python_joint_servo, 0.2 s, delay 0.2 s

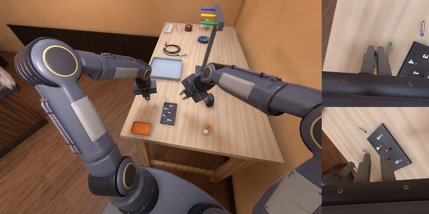R joints -36 38 -3 87 1 41 56, 491 115 152, 21 46 -87, -36 -79 -50, 16. L joints 19 19 14 105 -36 47 -136, 467 309 70, 19 5 -98, 49 -87 5, 5. Torso joints 419. Camera 41 32 626, 56 26 -79, 41 -91 0
right.servo_j([-0.632, 0.655, -0.046, 1.518, 0.026, 0.717, 0.976])
right.gripper.move(0.016)
left.servo_j([0.332, 0.334, 0.244, 1.840, -0.628, 0.827, -2.371])
left.gripper.move(0.005)
torso.move(0.419)

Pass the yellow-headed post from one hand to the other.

left.servo_j([0.371, 0.451, 0.293, 1.624, -0.377, 1.039, -2.395])
left.gripper.move(0.000)
